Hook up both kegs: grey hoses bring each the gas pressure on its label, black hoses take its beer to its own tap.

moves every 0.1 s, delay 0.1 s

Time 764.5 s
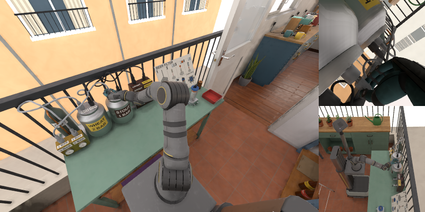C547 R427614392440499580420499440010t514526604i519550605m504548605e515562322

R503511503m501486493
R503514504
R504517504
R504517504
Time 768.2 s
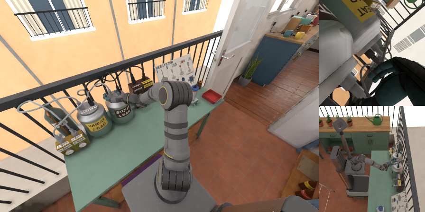C547 R432615384438502578422499438050t513508605i518571606m504571605e516559318

R555473451496491504500
R553458461498493505500
R548448471500497503500
R540450476502503500500
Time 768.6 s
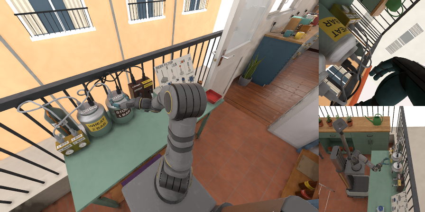C547 R450608367431502572428494431060t513503605i518575606m504575605e519549300

R533458478504507498500
R524471480505509497500
R518480485504509498500e478504452
R510489492503506499500e484504471
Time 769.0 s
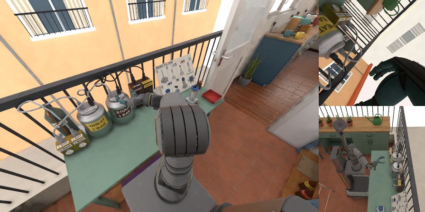C547 R462593359435501576424497435060t513503605i518575606m504575605e512545277

R505495497e491503487
Re498500497
hold
hold
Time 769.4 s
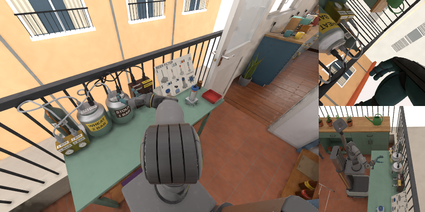C547 R465590357440499580420500440060t513503605i518575606m504575605e508546269

hold
hold
hold
R500500502
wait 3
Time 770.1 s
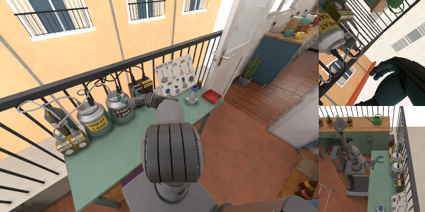C547 R465590357439499580420500439060t513503605i518575606m504575605e508546270

hold
hold
hold
hold
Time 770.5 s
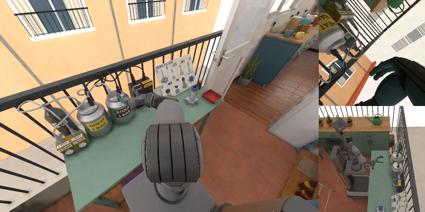C547 R465590357439499580420500439060t513503605i518575606m504575605e508546270

hold
hold
hold
hold
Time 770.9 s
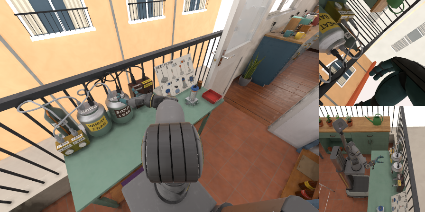C547 R465590357439499580420500439060t513503605i518575606m504575605e508546270

done
